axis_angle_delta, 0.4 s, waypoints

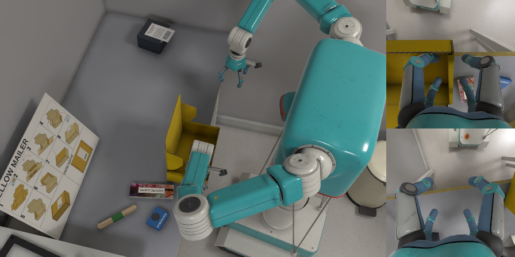R 379 -202 928, 1 0 -100, 71 71 0, 86, tips 0 -49 123, 50 0 123, 0 50 123, -50 0 123. L 359 246 861, 7 2 -100, -81 59 -5, 59, tips 0 36 123, 36 0 123, 0 -36 123, -36 0 123. Base. Camera 145 850 2283, 18 -48 -86, -92 -38 2

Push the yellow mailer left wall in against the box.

right position: 0.0 0.1 0.0; rotation: 0.23 0.36 0.90 0.1; gripper: 8.6; thumb: 0.0 0.0 0.0; index: 0.0 0.0 0.0; middle: 0.0 0.0 0.0; ring: 0.0 0.0 0.0
left position: 0.0 0.0 -0.7; gripper: 5.7; thumb: 0.0 -0.2 0.0; index: -0.2 0.0 0.0; middle: 0.0 0.2 0.0; ring: 0.2 0.0 0.0
base: -0.1 0.0 0.0
